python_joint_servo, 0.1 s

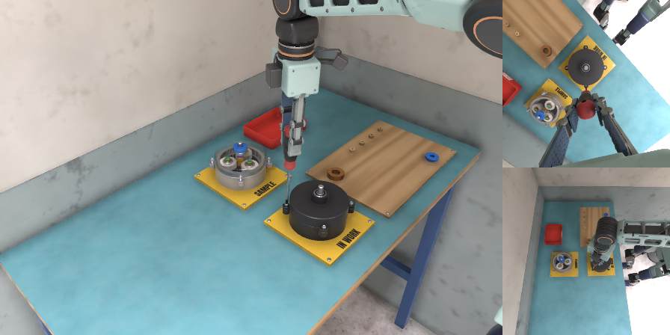R joints -54 43 -63 87 39 74 107, 545 136 1092, 0 0 -100, -86 50 0, 31. Torso joints 416. Base. Camera 83 720 1583, 56 -57 -60, -72 -70 -1
arm.servo_j([-0.944, 0.757, -1.093, 1.511, 0.689, 1.298, 1.870])
arm.gripper.move(0.031)
torso.move(0.416)
base.move(0.000, 0.000, 0.000)

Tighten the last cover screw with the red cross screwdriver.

arm.servo_j([-0.948, 0.756, -1.092, 1.519, 0.694, 1.287, 1.870])
arm.gripper.move(0.000)
